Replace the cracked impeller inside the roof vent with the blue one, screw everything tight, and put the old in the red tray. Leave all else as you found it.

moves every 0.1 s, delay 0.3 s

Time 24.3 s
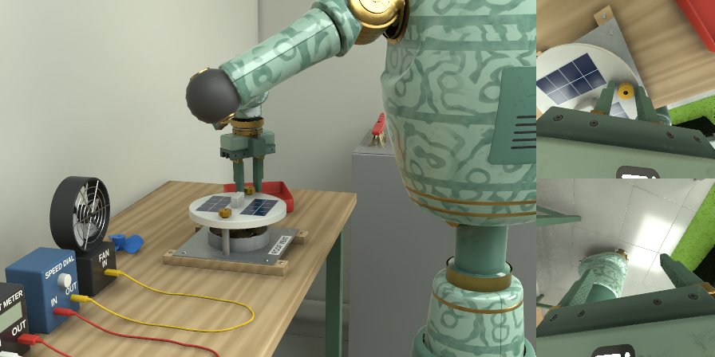C515 R650637692500600501597499525110e654586619 L487606622500600500588500548034e476543551

L500499500500555500500
L500500500500534500500
hold
L500500500500501500500
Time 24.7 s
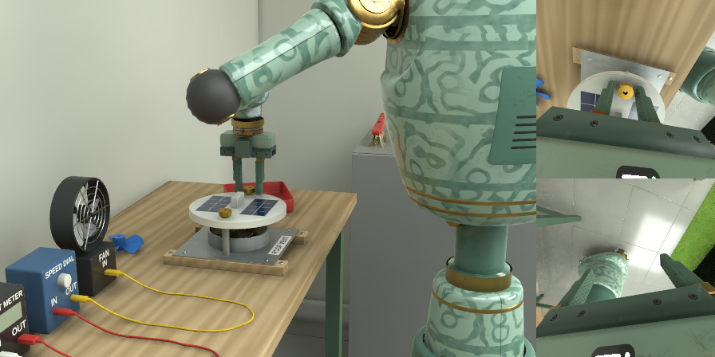C515 R650637692500600501597499525110e654586619 L488606622500600500593500463034e476543551

hold
L500499500500496500466
L500499499500475500500e501501499
L500500499500453500500
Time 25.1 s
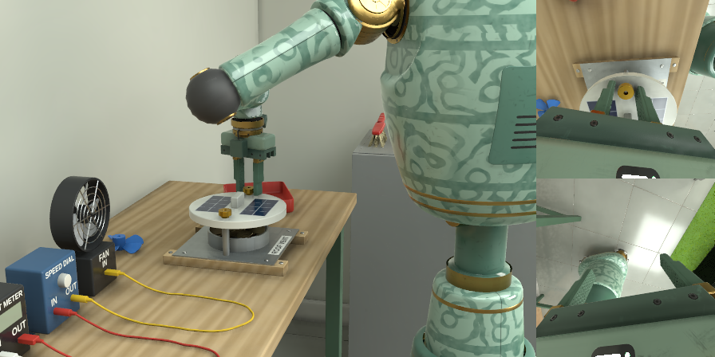C515 R650637692500600501597499525110e654586619 L487606622500600500584500446034e476543551

L500500500500444500500e500500500
L500500500500442500500
L500500499500441500500e501501500
L500500499500442500500
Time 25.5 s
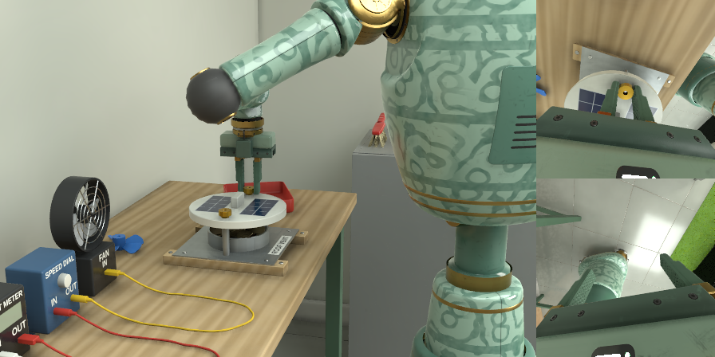C515 R650637692500600501597499525110e654586619 L488606622500600500600500490023e476543551

L500500499500442499500e500500500
L500500499500441499500e501501500
L501500500500441499500
L501500500500442499500e500500501
